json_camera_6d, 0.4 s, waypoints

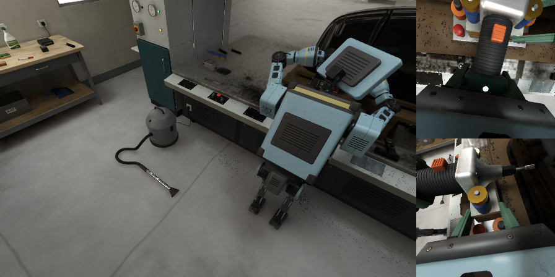R 945 -421 1512, -62 10 77, 62 -54 57, 56. L 819 -415 1454, 21 53 82, 70 50 -50, 70. Base. Camera 1046, 1 -72 -70
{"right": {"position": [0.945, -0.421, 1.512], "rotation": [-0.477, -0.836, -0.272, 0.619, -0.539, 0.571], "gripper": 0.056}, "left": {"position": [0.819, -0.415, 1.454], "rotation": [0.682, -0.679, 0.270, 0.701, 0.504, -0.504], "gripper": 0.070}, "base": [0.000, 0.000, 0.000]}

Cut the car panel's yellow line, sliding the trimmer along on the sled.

{"right": {"position": [0.963, -0.412, 1.504], "rotation": [-0.474, -0.840, -0.264, 0.623, -0.532, 0.574], "gripper": 0.016}, "left": {"position": [0.836, -0.410, 1.447], "rotation": [0.685, -0.679, 0.264, 0.698, 0.507, -0.506], "gripper": 0.060}, "base": [0.000, 0.000, 0.000]}
